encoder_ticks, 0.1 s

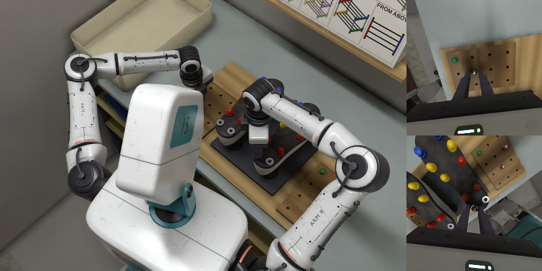R joints 128 18 -111 102 125 -77 135, 392 -39 184, 0 0 -100, -88 -48 0, 24. L joints 103 44 -109 95 99 -79 -56, 492 236 53, 0 0 -100, 97 -24 0, 25. Torso joints 294. Base. Camera -190 -328 1344, 40 33 -85, 52 -85 -8
3505,2248,788,3205,3465,1170,3581,24,3219,2549,805,3125,3170,1145,1416,25,294,0,0,2048

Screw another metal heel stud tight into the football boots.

3466,2261,836,3204,3429,1133,3292,24,3211,2549,802,3126,3163,1153,1417,25,292,0,0,2048
